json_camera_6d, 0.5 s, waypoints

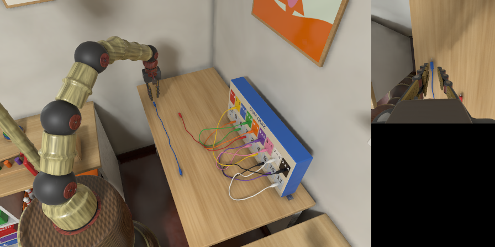R -180 -163 1432, -1 64 77, 95 -24 22, 24. Camera 989, -6 -69 -72
{"arm": {"position": [-0.180, -0.163, 1.432], "rotation": [-0.323, -0.730, 0.602, 0.946, -0.239, 0.217], "gripper": 0.024}}

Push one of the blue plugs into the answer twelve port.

{"arm": {"position": [-0.179, -0.118, 1.457], "rotation": [-0.332, -0.732, 0.595, 0.943, -0.248, 0.221], "gripper": 0.024}}
